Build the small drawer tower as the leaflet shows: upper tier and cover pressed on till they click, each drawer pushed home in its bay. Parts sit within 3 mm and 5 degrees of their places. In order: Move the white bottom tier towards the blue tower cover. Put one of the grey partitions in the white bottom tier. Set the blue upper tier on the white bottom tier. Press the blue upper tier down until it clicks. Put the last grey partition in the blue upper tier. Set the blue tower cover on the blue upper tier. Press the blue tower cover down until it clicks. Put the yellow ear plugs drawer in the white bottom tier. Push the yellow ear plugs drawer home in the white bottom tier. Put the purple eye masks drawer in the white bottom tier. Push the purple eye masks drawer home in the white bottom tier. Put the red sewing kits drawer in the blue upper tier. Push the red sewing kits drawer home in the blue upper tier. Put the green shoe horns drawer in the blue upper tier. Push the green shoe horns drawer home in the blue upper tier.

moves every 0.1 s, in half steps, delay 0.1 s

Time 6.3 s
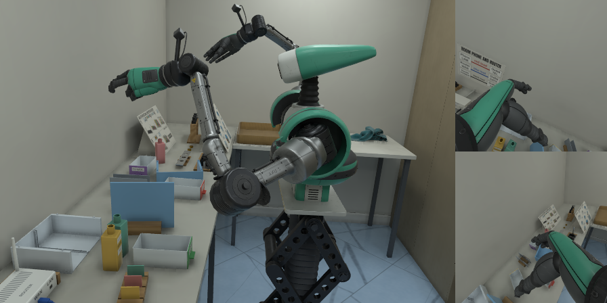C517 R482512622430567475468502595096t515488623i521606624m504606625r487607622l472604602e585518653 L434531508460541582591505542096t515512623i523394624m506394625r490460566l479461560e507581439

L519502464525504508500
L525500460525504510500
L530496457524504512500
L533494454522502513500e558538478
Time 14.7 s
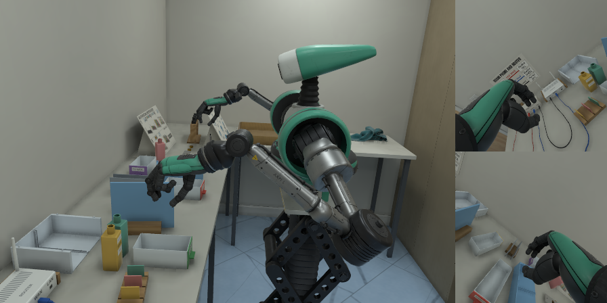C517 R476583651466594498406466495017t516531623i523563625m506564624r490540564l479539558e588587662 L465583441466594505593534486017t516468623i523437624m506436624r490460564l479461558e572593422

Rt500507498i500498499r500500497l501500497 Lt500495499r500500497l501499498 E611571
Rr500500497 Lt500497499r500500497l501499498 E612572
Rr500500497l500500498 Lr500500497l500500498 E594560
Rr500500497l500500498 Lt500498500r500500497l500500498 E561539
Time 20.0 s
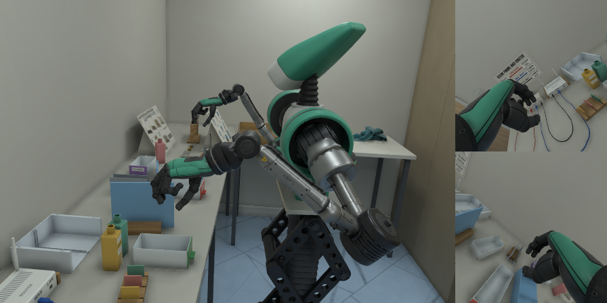C517 R465583644466594495407466487026t515527625i524567625m506567625r490540566l479539560e555612650 L473583434466594502594534494027t515474625i523433625m507433625r490459566l478461559e581593424

B507498556
B508498563
B508498569
B509497574
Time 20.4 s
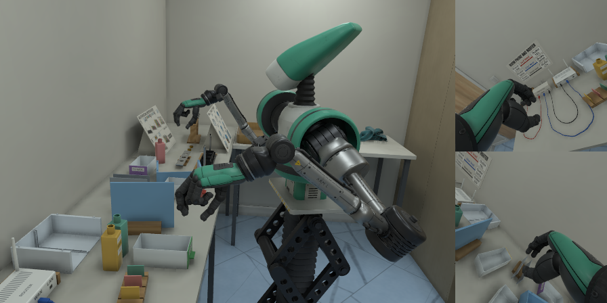C517 R448583627467594490410466473026t515527625i524567625m506567625r490540566l479539560e532612647 L488583421466594497594534509027t515474625i523433625m507433625r490459566l478461559e600593430

B510497578
B510497580
B509497581
B509497581
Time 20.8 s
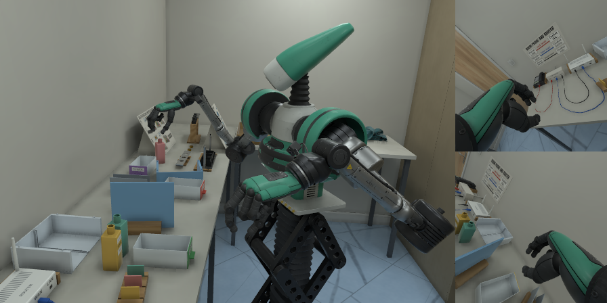C517 R427583599470594482419466452026t515527625i524567625m506567625r490540566l479539560e504612638 L515583408468594489589534531027t515474625i523433625m507433625r490459566l478461559e621593443

B510497579
B509497575
B508497571
B508497566
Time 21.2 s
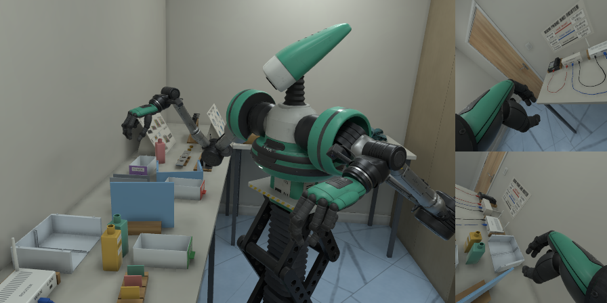C517 R413583566475594476432466435026t515527625i524567625m506567625r490540566l479539560e479612622 L543583401471594482579534550027t515474625i523433625m507433625r490459566l478461559e638593459

B507498559
B506498551
B505498543
B504499534
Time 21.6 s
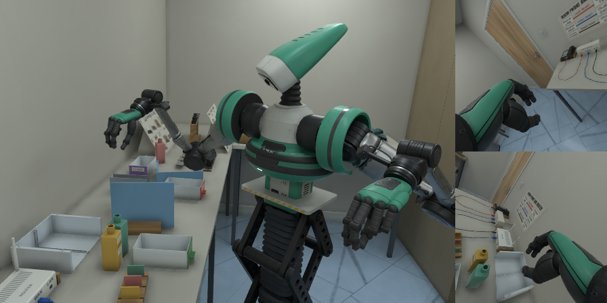C517 R408583539480594472446466423026t515527625i524567625m506567625r490540566l479539560e465612609 L566583400475594477569534564027t515474625i523433625m507433625r490459566l478461559e648593473

B503499524
B502499514
hold
hold
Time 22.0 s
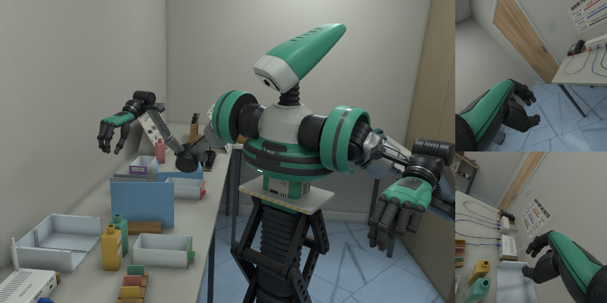C517 R408583531482594471449466421026t515527625i524567625m506567625r490540566l479539560e461612604 L572583401476594475565534567027t515474625i523433625m507433625r490459566l478461559e650593477

R502500500
hold
hold
R490508492t500499500i500501500
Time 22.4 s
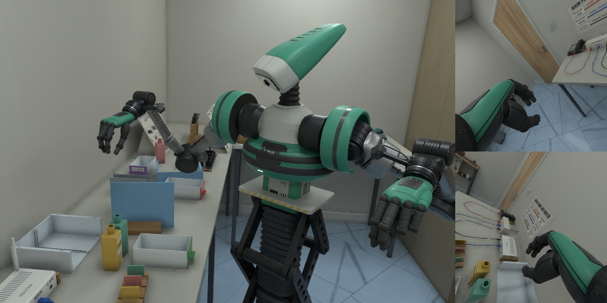C517 R408583532481594471449466421026t515527625i524567625m506567625r490540566l479539560e461612604 L572583401476594475565534567027t515474625i523433625m507433625r490459566l478461559e650593477

R478518481504498501500
R460524467510494500500
R443528453515492499500
R431528442518490500500
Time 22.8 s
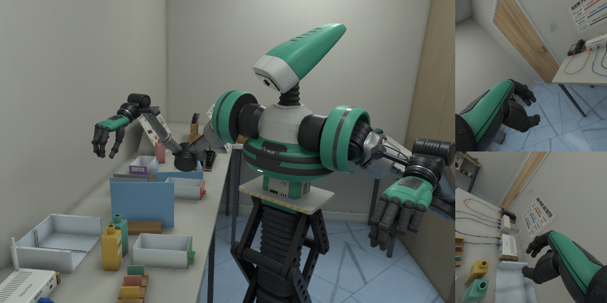C517 R400588525483596477452471417027t515526625i524568625m506567625r490540566l479539560e455607604 L572583401476594475565534567027t515474625i523433625m507433625r490459566l478461559e650593477

R425526439522488501500
R425532441522486503500
R428542445522486503500e451450454
R435556451524486503500e464474439
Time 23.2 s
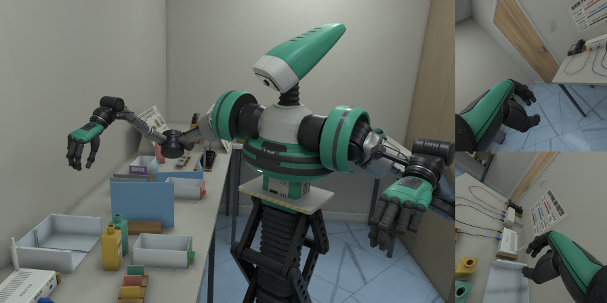C517 R384596513485599492461487409027t515526625i524568625m506567625r490540566l479539560e442593597 L572583401476594475566534567027t515474625i523433625m507433625r490459566l478461559e650593477

R442568455523486505500
R452580459521486505500
R459588464521486505500
R467592472521488507500
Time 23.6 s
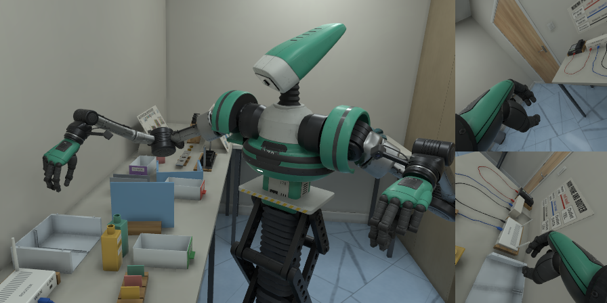C517 R372612505483598508471503404027t515526625i524568625m506567625r490540566l479539560e438592583 L572583401476594475566534567027t515474625i523433625m507433625r490459566l478461559e650593477

R476596478521488507500
R485598482521486507500
R491596486519488508500
R494588490515490507500
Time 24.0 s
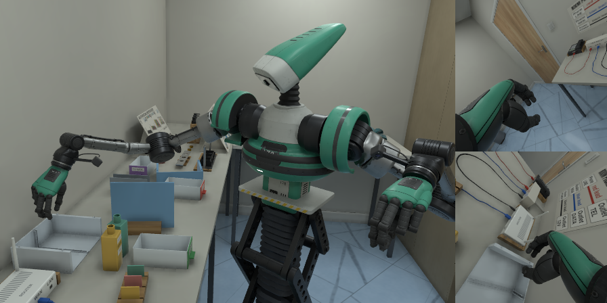C517 R368630501479596520479515403027t515526625i524568625m506567625r490540566l479539560e438595574 L572583401476594475566534567027t515474625i523433625m507433625r490459566l478461559e650593477

R497578495513492505500
R498558498509494504500
R500538498505496503500
R500520500
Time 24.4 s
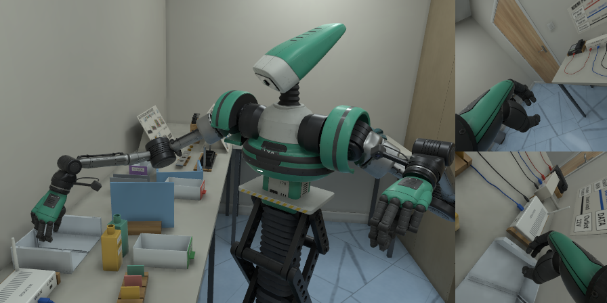C517 R367646500474593527483523404027t515526625i524568625m506567625r490540566l479539560e440598570 L572583401476594475566534567027t515474625i523433625m507433625r490459566l478461559e650593477

R502508500500498500500
hold
hold
hold
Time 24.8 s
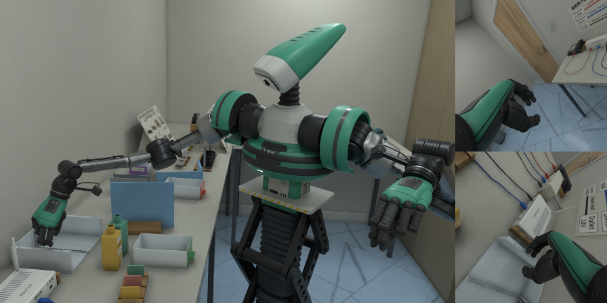C517 R367647500474593527484523404027t515526625i524568625m506567625r490540566l479539560e440598570 L572583401476594475566534567027t515474625i523433625m507433625r490459566l478461559e650593477

hold
R500504492
R497510485
R496520479
R496532479502498500500
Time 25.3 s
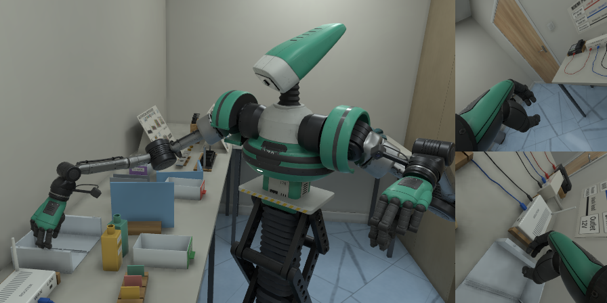C517 R367649498474593527484523404027t515526625i524568625m506567625r490540566l479539560e440598566 L572583401476594475566534567027t515474625i523433625m507433625r490459566l478461559e650593477

R500544484
R500550492
R500546500
R500540502
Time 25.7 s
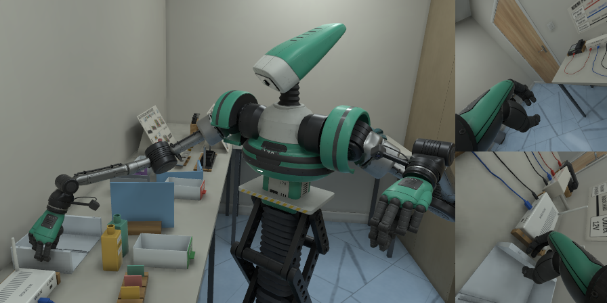C517 R366659495474593527485524404027t515526625i524568625m506567625r490540566l479539560e442599561 L572583401476594475566534567027t515474625i523433625m507433625r490459566l478461559e650593477

R500528502
R500516498
hold
R500502500
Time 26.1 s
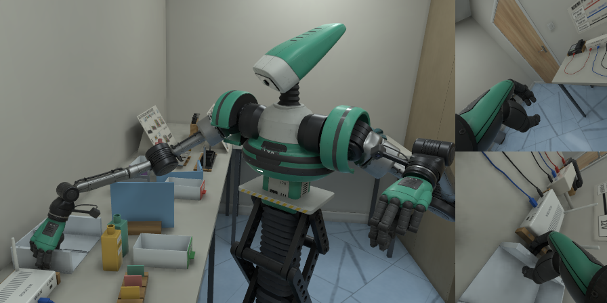C517 R366663495474593527485524404027t515526625i524568625m506567625r490540566l479539560e442600559 L572583401476594475566534567027t515474625i523433625m507433625r490459566l478461559e650593477

Rt500504500i500498500m500497500
Rt500507500i500496500m500495500
Ri500496500m500495500
Rt500506500i500496500m500495500
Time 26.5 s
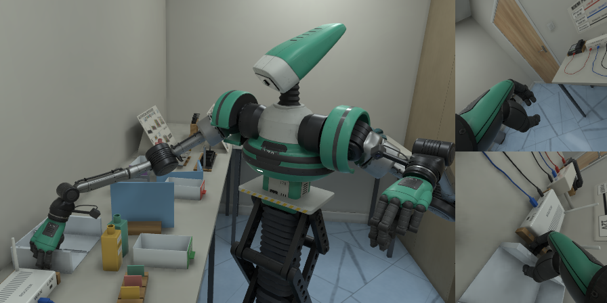C517 R366663495474593527485524404016t515532625i524564625m506562625r490540566l479539560e443600559 L572583401476594475566534567027t515474625i523433625m507433625r490459566l478461559e650593477

Rt500506500i500496500m500495500
Rt500505500i500496500m500495500
Rt500501499i500495500m500495500
Ri500495500m500500499
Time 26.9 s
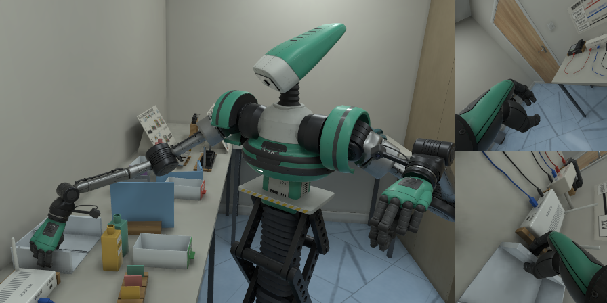C517 R366663495474593527485524404010t515534625i524560625m506559626r490540566l479539560e443600560 L572583401476594475566534567027t515474625i523433625m507433625r490459566l478461559e650593477

Ri500495500m500500499
Rt501507498i500499499m500496498
Rt502517495i499495497m500491497r500500498l500500498
Rt503525491i498490496m499488495r500500497l501500497
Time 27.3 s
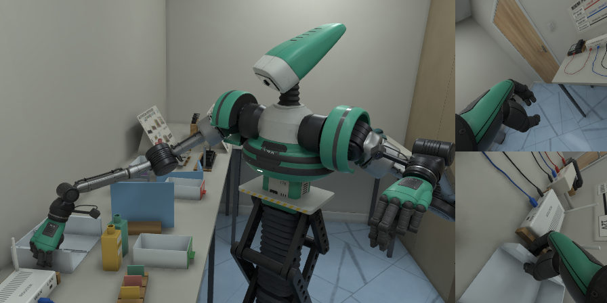C517 R366663495474593527485524404008t515535624i524558625m506557625r490540566l479539559e443600559 L572583401476594475566534567027t515474625i523433625m507433625r490459566l478461559e650593477

Rt503527489i497489495m499487494r500500497
Ri497489496r500500497l501501497
Rt503525489r500500497
Rr500500497l500500498
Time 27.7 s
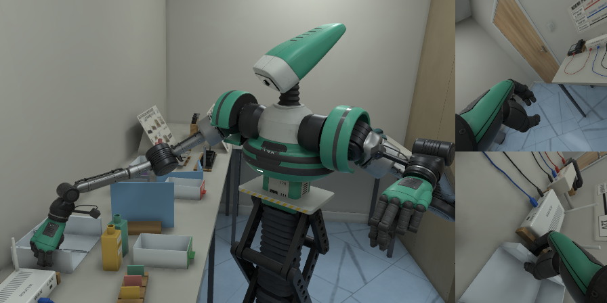C517 R366663495474593527485524404006t515536624i523557625m506557625r490540561l479540555e443600560 L572583401476594475566534567027t515474625i523433625m507433625r490459566l478461559e650593477

Rr500500497l500500498
hold
Rr500501497l500501498
hold
R502498500
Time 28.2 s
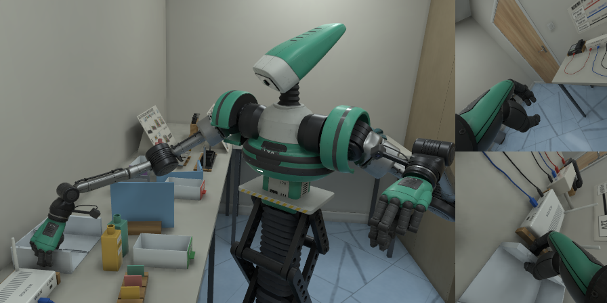C517 R366663495474593527485524404006t515536624i523557625m506557625r491541557l479540552e443600560 L572583401476594475566534567027t515474625i523433625m507433625r490459566l478461559e650593477

Rt502525490r499501499l500501499
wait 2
R500494500i499489496r500502499
R500488500
R500474498
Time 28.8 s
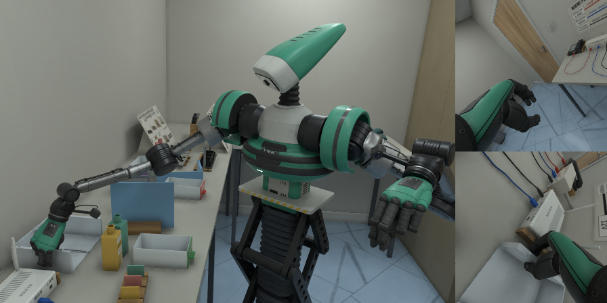C517 R366663495474593527485524404006t515536624i524557625m506557625r490543556l478541551e442600560 L572583401476594475566534567027t515474625i523433625m507433625r490459566l478461559e650593477

R500464498
R500456500
R500452500
R500458500
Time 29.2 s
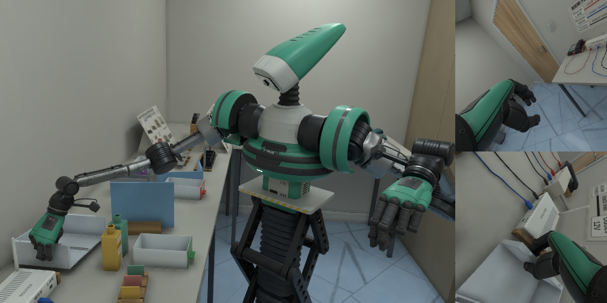C517 R366654495473593526485523404007t517535625i524559625m506556625r490543556l478541551e441599563 L572583401476594475566534567027t515474625i523433625m507433625r490459566l478461559e650593477

R502472498
R500484498
R500494500t498526489
hold
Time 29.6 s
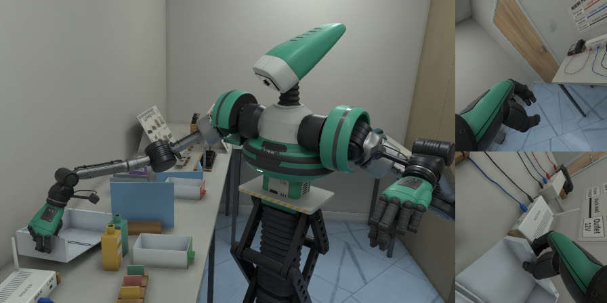C517 R366651495474593526485523404007t518535625i524559625m506555625r490543556l478541551e441598563 L572583401476594475566534567027t515474625i523433625m507433625r490459566l478461559e650593477

hold
hold
R502482500504496501500t497526489
R504462499504492501500
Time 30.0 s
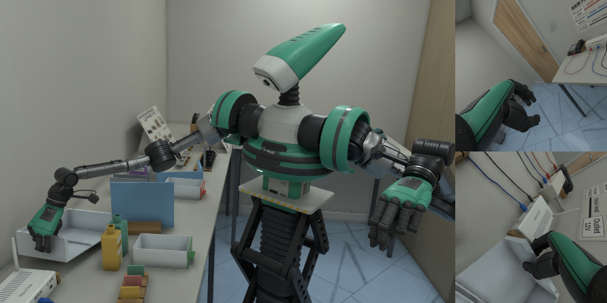C517 R366651495474593526485523404007t518535625i524559625m506555625r490543556l478541551e441598564 L572583401476594475566534567027t515474625i523433625m507433625r490459566l478461559e650593477

R506436499504484501500
R511418498506478499500
R515404497506476501500t496525489
R524400495506474501500
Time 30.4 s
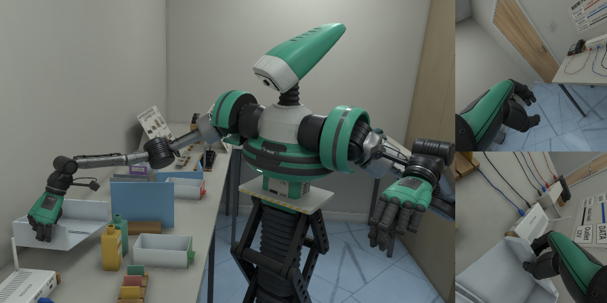C517 R368634495468592524500525403007t517535625i524559625m506555625r490543556l478541551e438594566 L572583401476594475566534567027t515474625i523433625m507433625r490459566l478461559e650593477

R532402495506474499500
R541406492504474499500
R551412491504472501500
R562418489506472501500
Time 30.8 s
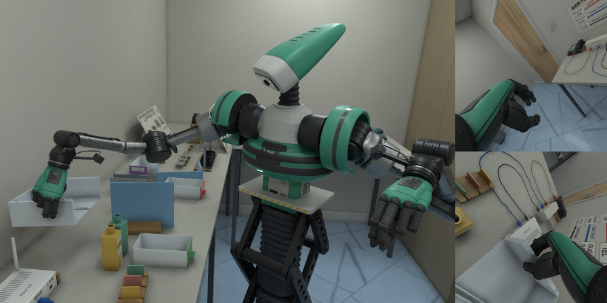C517 R375616494464591519516527405007t517535625i524559625m506555625r490543556l478541551e436589568 L572583401476594475566534567027t515474625i523433625m507433625r490459566l478461559e650593477

R572430487506472501500e495486511
R581440485504474501500t495525490m499490495
R587452484504474501500
R592464483504474501500
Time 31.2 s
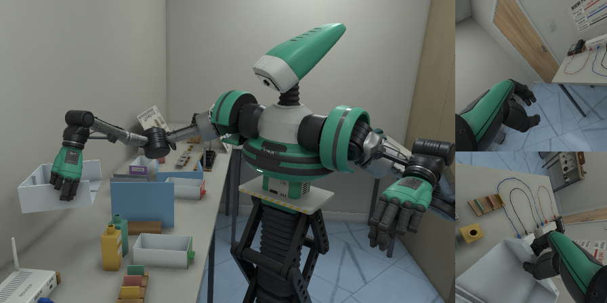C517 R393601490459590512537529412007t516535625i524559625m505555625r490543556l478541551e435588570 L572583401476594475566534567027t515474625i523433625m507433625r490459566l478461559e650593477

R589476485503476503500
R581486487504478501500
R559492490504484501500
R541494492504490501500
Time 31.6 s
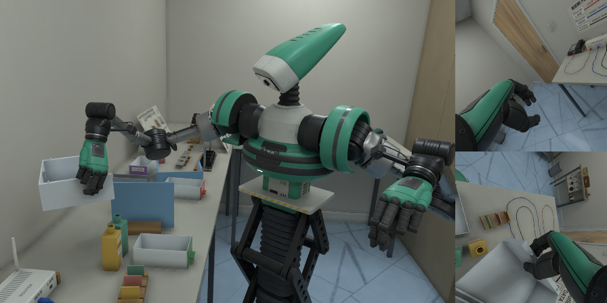C517 R408598487456590507549530418007t516535625i524558625m505555625r490543556l478541551e436589570 L572583401476594475566534567027t515474625i523433625m507433625r490459566l478461559e650593477

R522498494
R509498498502498500500
hold
hold
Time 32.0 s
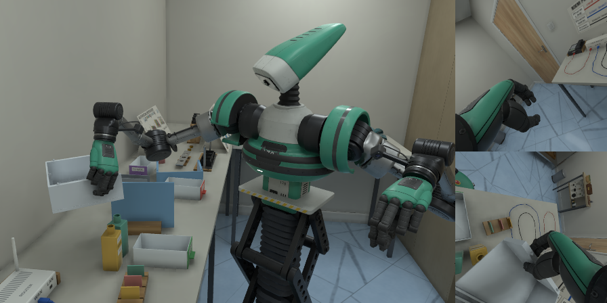C517 R412598486456590506552531420007t516535625i524558625m505555625r490543556l478541551e436590569 L572583401476594475566534567027t515474625i523433625m507433625r490459566l478461559e650593477

R502498500502500502500
hold
Rt495525489
B498503495
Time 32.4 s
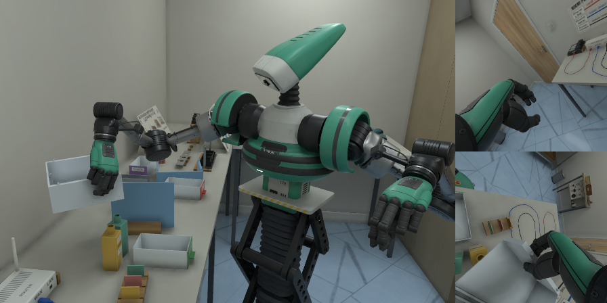C517 R412598486456590506552531420007t516535625i524558625m505555625r490543556l478541551e436590569 L572583401476594475566534567027t515474625i523433625m507433625r490459566l478461559e650593477

R500498500501500504500 B495507486
R504496501 B491512475
B488517464
B485522454
